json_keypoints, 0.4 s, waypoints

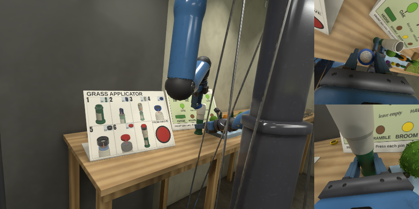R 487 -54 51, 84 44 -31, 47 -88 0, 41. L 364 38 215, 35 -11 -93, 61 -72 32, 47. Base. Camera -559 440 372, 96 -19 -18, -18 -98 7
{"right": {"points": [386.5, -107.2, 88.4, 473.1, -26.9, 51.1, 501.7, -80.8, 51.4]}, "left": {"points": [321.5, 50.7, 326.5, 384.2, 13.6, 225.5, 343.3, 61.8, 204.4]}, "base": [0.0, 0.0, 0.000]}

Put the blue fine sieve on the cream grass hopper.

{"right": {"points": [386.2, -106.5, 89.2, 475.4, -31.2, 51.5, 499.2, -76.6, 51.9]}, "left": {"points": [357.4, -4.1, 332.2, 414.0, -49.4, 232.4, 418.1, 7.0, 225.4]}, "base": [0.1, 0.5, 0.000]}
